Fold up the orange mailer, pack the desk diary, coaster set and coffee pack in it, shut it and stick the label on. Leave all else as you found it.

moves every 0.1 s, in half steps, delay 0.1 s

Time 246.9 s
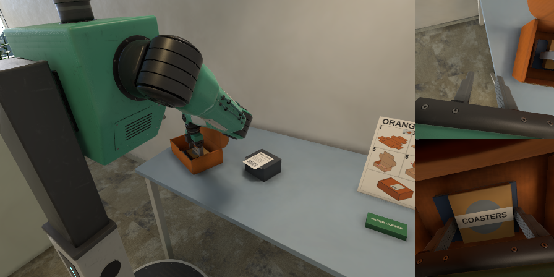C529 R473674515500600499550500413100e518594437 L430636559523597513549500413037e333586511

hold
hold
R502498496
R502498494
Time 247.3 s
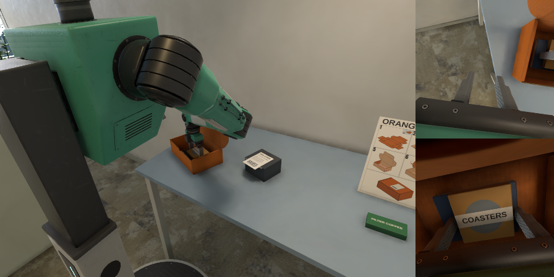C529 R473674515500600499550500413100e518594437 L430636559523597513549500413037e333586511

hold
hold
hold
R500452500502500500500
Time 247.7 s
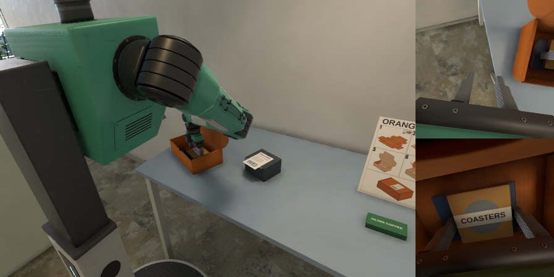C529 R473674515500600499550500413100e518594437 L430636559523597513549500413037e333586511

R498406498502500500492
R503392486502502500500e542468504
R507404468500504500500e547472494
R517430439500510500492e557490469
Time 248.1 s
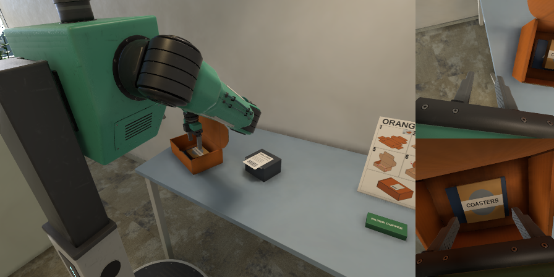C529 R474656513500600501549501413092e525590437 L430636559523597513549500413037e333586511

R527458412500514500500e565506445
R537472399498516502492e566510431
R541476397498516502500e565508425
R547478400498518500496
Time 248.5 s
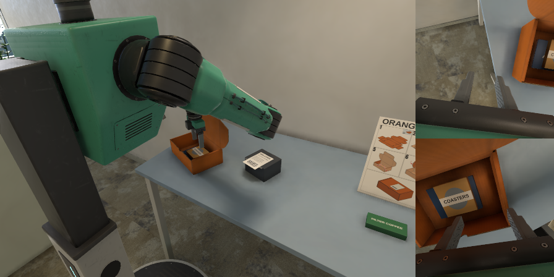C529 R480646495500600501539501408076e539590426 L430636559523597513549500413037e333586511

R552480402498518500500
R558484407500516500500
R564486409500516500500e558488411
R570490412498516500500e556482408
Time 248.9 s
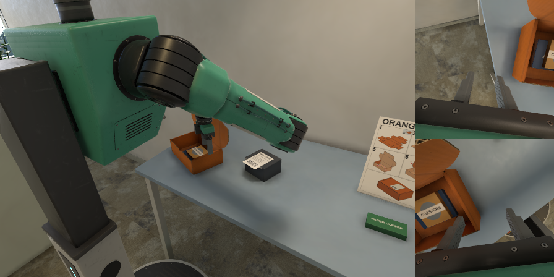C529 R492642474500600501527501404072e552590407 L430636559523597513549500413037e333586511

R575492418498516500500e550478406
R581496425498518500500e544474401
R584498429500518500500e540468401
R588500433500518500500e534464403
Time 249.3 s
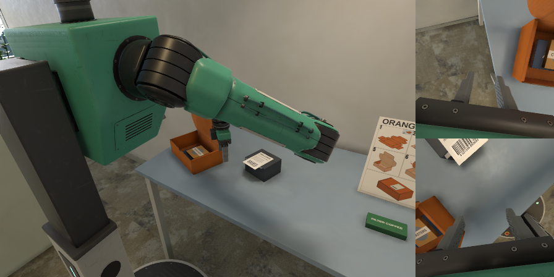C529 R509641457500600501514501401072e564586385 L430636559523597513549500413037e333586511

R590502437500518500500e528460406
R591502439500516500500e524456410
R591504441500516500500e517456415
R593506446498516500500e513456423
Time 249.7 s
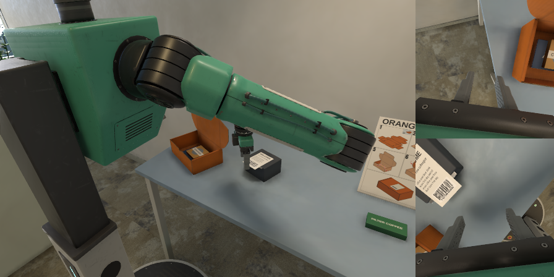C529 R529642443500600501501501400072e571576363 L430636558523597513549500413037e333586511

R595506448498516500500e510454431
R596506452500516500500
R598506456500516500500
R600508456500518500500
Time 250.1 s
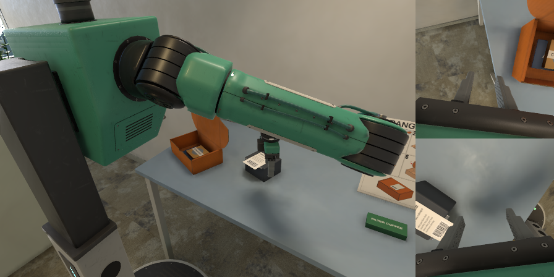C529 R548643434500600500490500400072e573566347 L430636558522597513549500413037e333586511

R598510456500518498500
R598508456500518498500
R598506456500518500500
R598506456500516500500
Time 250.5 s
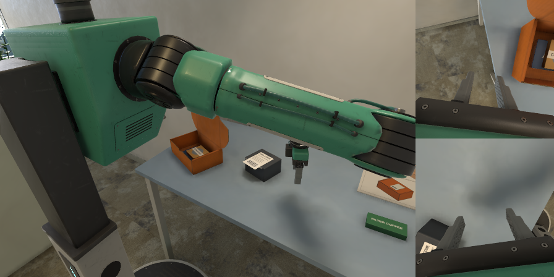C529 R573646423500600500475500403072e572559337 L430636558522597513549500413037e333586511

R596506456500514498500
R596504456500516498500
R596502456500516500500e501484492
R596500452500516500500e502484496
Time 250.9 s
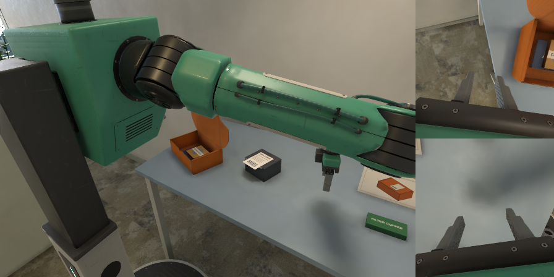C529 R595647414500600500463500407072e572555332 L430636558522597513549500413037e333586511

R596500452500518498500
R595500450500516498500
R593496448500514500500
R591494445500516500500
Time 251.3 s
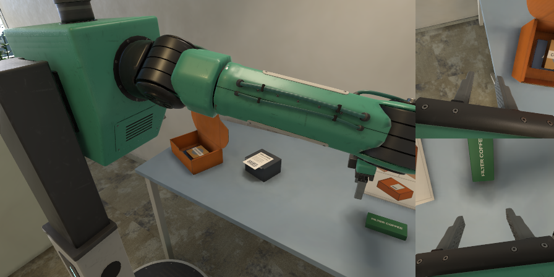C529 R614648404500600500453500412072e572553331 L430636558522597513549500413037e333586511

R583494447500516498500
R549494466
hold
hold
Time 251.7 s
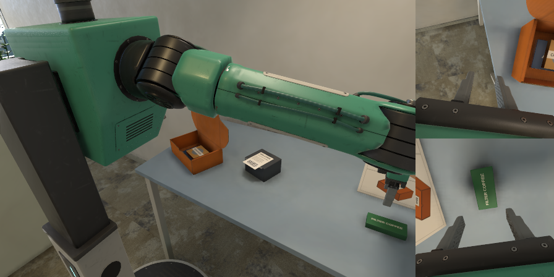C529 R631647394500600501445500417072e572554332 L431636558522597513549500413037e333586511

hold
R498498500
hold
R502522496500502500500
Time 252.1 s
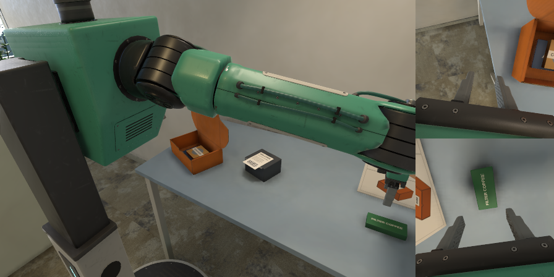C529 R631647394500600500445500416072e572554332 L430636558522597513549500413037e333586511

R507566489
R509590487
R509586489
R507570493
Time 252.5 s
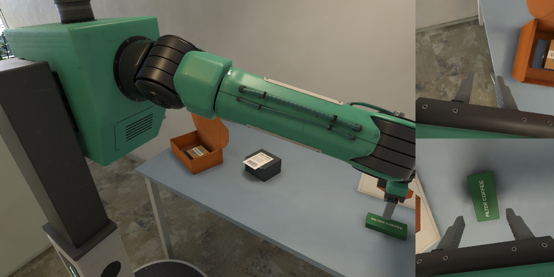C529 R633662392500600500444500417072e572561337 L430636558522597513549500413037e333586511

R500556496e497532534
R498546498
R498544500
R496534500
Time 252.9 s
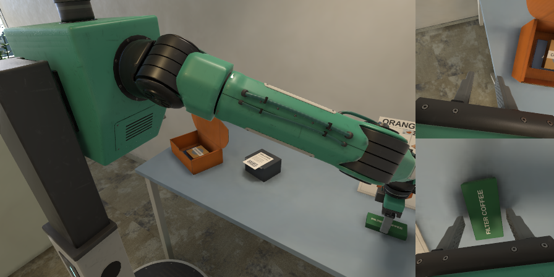C529 R634675392500600500444500417072e571568344 L430636558522597513549500413037e333586511

R498514498
hold
R498496500
R498496500500500500492
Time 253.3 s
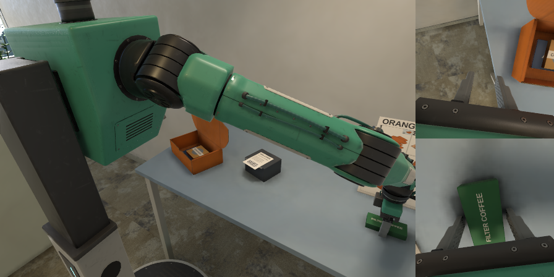C529 R634678392500600500444500417072e570572346 L431636558522597513549500413037e333586511

R498498500
hold
R498498498500500498492
hold
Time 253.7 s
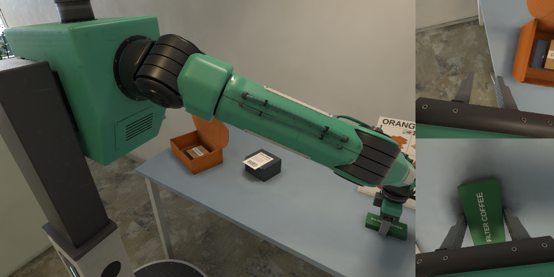C529 R634678392500600500444500417056e570572346 L430636558522597513549500413037e333586511

R498496500500500500492
hold
hold
hold
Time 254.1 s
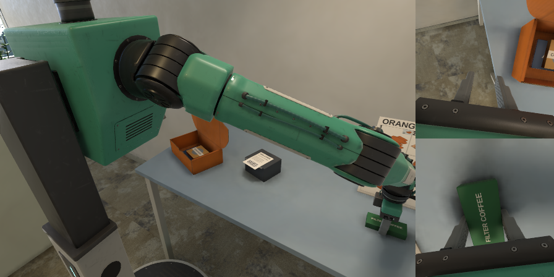C529 R634678392500600500444500417054e570572346 L430636558522597513549500413037e333586511

R498498498500500500492
hold
hold
hold
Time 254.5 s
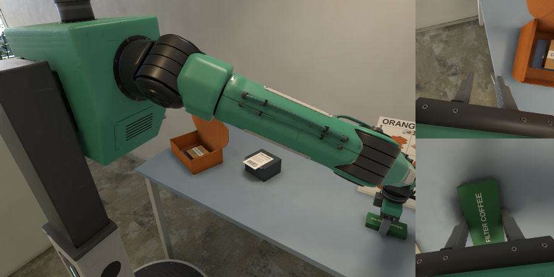C529 R634678392500600500444500417053e570572346 L430636558522597513549500413037e333586511

hold
R496496500
R496496502
hold
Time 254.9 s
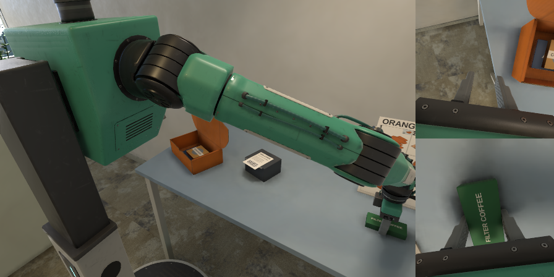C529 R634678392500600500444500417053e570572346 L430636558522597513549500413037e333586511

hold
hold
R488454503
R475416508
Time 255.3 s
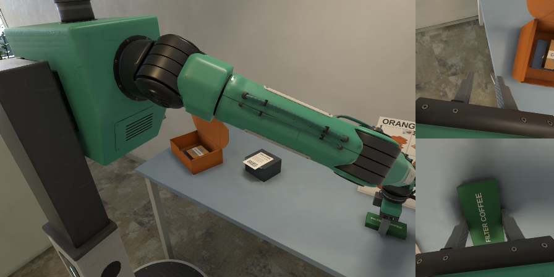C529 R633677392500600500444500417053e570572346 L431636558522597513549500413037e333586511

R446422520500492500500
R417450533500484500500
R406466540500484500500
R404470542500486502500
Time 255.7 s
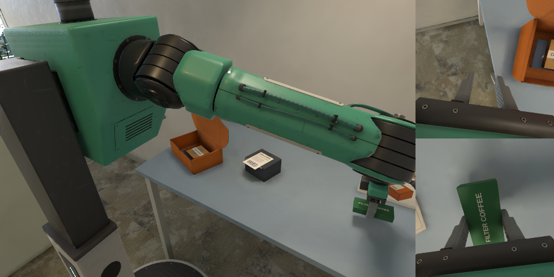C529 R623664396501600500449501414053e571561335 L430636558522597513549500413037e333586511

R402472540500484502500e501478486
R402474538500484502500
R400474540502484502500
R400476540500482500500
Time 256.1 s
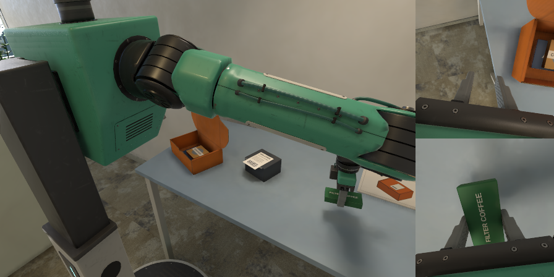C529 R602658405501600500460500408053e571556331 L430636558522597513549500413037e333586511

R402476540500484500500
R402478542500486500500
R402478542500484500500
R402480540500484502500
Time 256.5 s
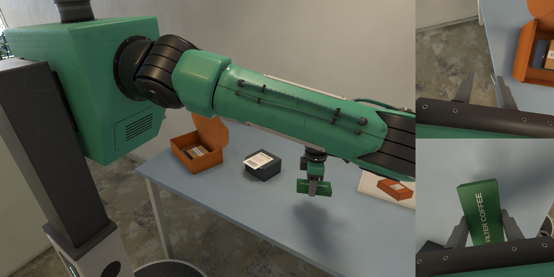C529 R580653415501600500471501404053e571557331 L430636558522597513549500413037e333586511

R402482542500484502500e505524533
R404484544500484500500e507526541
R404484546500484500500
R402486544500484500500
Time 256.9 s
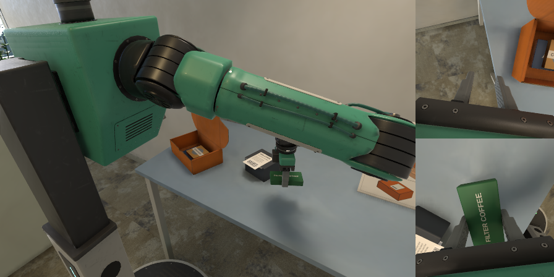C529 R559649424501600500483501401053e572562338 L430636558522597513549500413037e333586511

R404486546500484500500
R404486546500484500500
R405488550500484502500
R409490553500484502500e491544584
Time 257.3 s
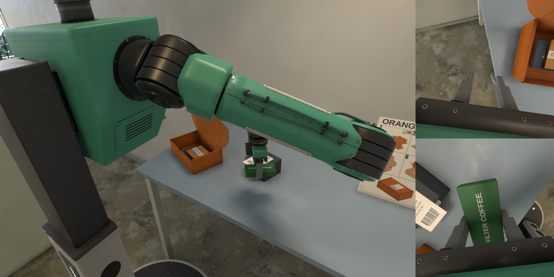C529 R538646434501600500496500400053e571572350 L430636558522597513549500413037e333586511

R411492557500484500500
R413494561502484500500
R412496563500484500500
R414496563500484500500e467538602
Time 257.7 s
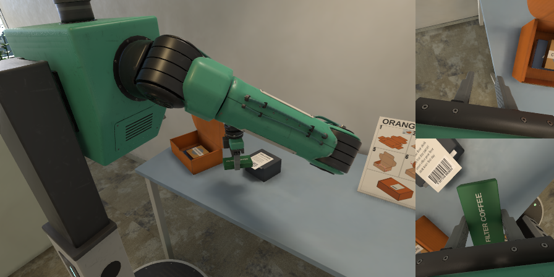C529 R516645449500600500510500400053e568582369 L430636559522597513549500413037e333586511

R418498565502484500500e463530601
R422500570502482500500e460526599
R428502574500484500500e454522598
R431504576500486500500e450516596
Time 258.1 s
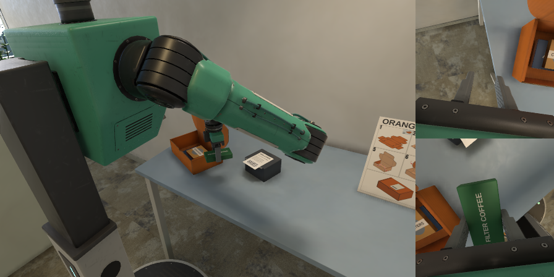C529 R500645463500600500521500402053e559590391 L430636559522597513549500413037e333586511

R437506581502484500500
R443508585502484500500
R448510588502484500500
R454510590502484500500
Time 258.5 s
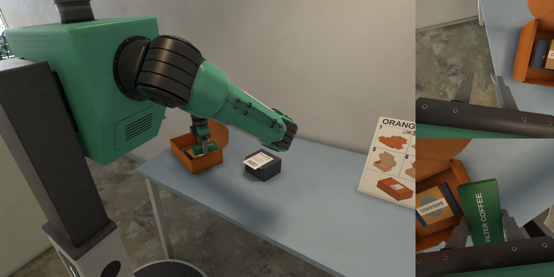C529 R484647484500600500534500406053e547593412 L430636559522597513549500413037e333586511

R460512593502484500500e441486581
R466514595502486500500e439480579
R472514598502486500500
R476514590502486500500
